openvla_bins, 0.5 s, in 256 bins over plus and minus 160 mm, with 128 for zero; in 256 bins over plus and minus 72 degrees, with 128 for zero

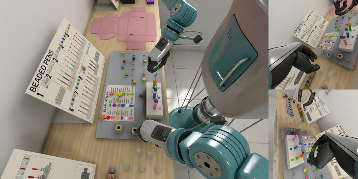R 93 -82 624, 1 55 84, -79 52 -34, 4, tips 18 32 106, 18 59 108, 6 43 70. L 54 149 437, 1 55 84, 85 44 -29, 20, tips 15 -29 125, 24 -64 125, 7 -65 126. Base. Camera 660, -1 -55 -84

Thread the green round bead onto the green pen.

129 139 143 128 128 128 8 128 128 128 128 128 128 128 128 128 128 128 128 128 128 128 54 128 128 128 128 128 128 128 128 128 128 128 128
